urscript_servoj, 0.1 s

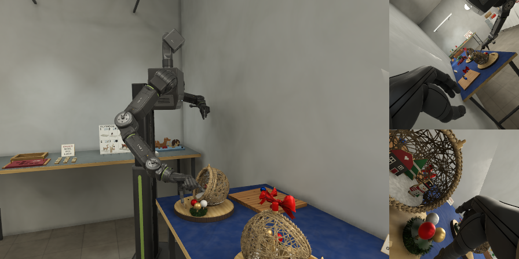R joints -41 28 29 77 -13 22 34, 251 -580 101, 46 -34 -82, 87 -2 49, 59, tips 12 -9 104, 13 88 104, 5 37 65, -8 34 56, -18 33 50. L joints 94 125 -114 126 -39 62 87, 241 332 366, 14 -40 -91, -31 85 -42, 22, tips 12 -22 104, 20 -56 106, 5 -57 105, -8 -34 56, -18 -33 50. Torso joints 913. Base. Camera 372 -1632 473, -10 99 -10, 99 10 -2
servoj([-0.7215, 0.4939, 0.5017, 1.3412, -0.2285, 0.3854, 0.6012]) # right
rq_move(69) # right
set_thumb([0.012, -0.009, 0.104]) # right
set_index([0.013, 0.088, 0.104]) # right
set_middle([0.005, 0.037, 0.065]) # right
set_ring([-0.008, 0.034, 0.056]) # right
set_little([-0.018, 0.033, 0.050]) # right
servoj([1.6460, 2.1782, -1.9970, 2.1975, -0.6780, 1.0884, 1.5197]) # left
rq_move(186) # left
set_thumb([0.012, -0.022, 0.104]) # left
set_index([0.020, -0.056, 0.106]) # left
set_middle([0.005, -0.057, 0.105]) # left
set_ring([-0.008, -0.034, 0.056]) # left
set_little([-0.018, -0.033, 0.050]) # left
set_torso([0.913])
set_base([0.000, 0.000, 0.0000])

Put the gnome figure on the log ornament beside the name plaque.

rq_move(67) # right
set_thumb([0.012, -0.010, 0.104]) # right
set_index([0.013, 0.089, 0.104]) # right
set_middle([0.005, 0.037, 0.062]) # right
set_ring([-0.008, 0.034, 0.055]) # right
set_little([-0.017, 0.033, 0.050]) # right
rq_move(185) # left
set_index([0.020, -0.057, 0.106]) # left
set_ring([-0.008, -0.034, 0.055]) # left
